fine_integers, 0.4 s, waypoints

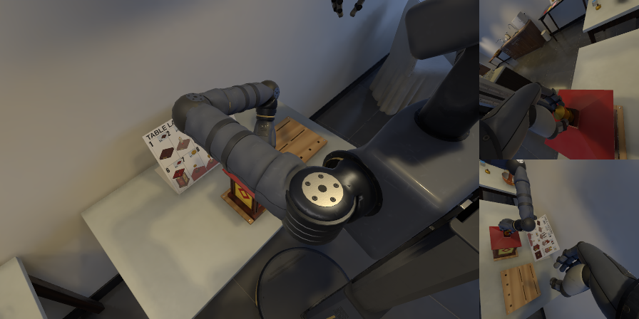R 482 -251 1460, 0 0 -100, 57 82 0, 20, tips 15 30 124, 21 64 126, 4 65 125, -12 65 121, -27 67 109. L 405 94 1090, -1 -1 -100, 77 -63 0, 23, tips 15 -28 124, 23 -66 125, 6 -66 125, -10 -43 56, -22 -42 51. Base. Camera -34 435 1795, 52 -32 -79, -53 -85 0
48210,-25113,145966,-9399,-29964,-15,1975,1538,2951,12441,2134,6402,12553,359,6450,12529,-1227,6464,12134,-2700,6681,10891,40481,9428,109012,28386,13452,-174,2313,1550,-2791,12374,2338,-6644,12490,642,-6562,12474,-1046,-4266,5553,-2199,-4167,5079,0,0,0

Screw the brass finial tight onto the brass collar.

48121,-25079,145888,-9406,-29970,-8,1963,1535,2956,12441,2131,6407,12552,357,6453,12530,-1225,6469,12131,-2705,6684,10889,40516,9534,108917,29596,10497,39,2554,1568,-2599,12391,2326,-6808,12500,645,-6728,12502,-1024,-4258,5552,-2142,-4122,5133,0,0,0
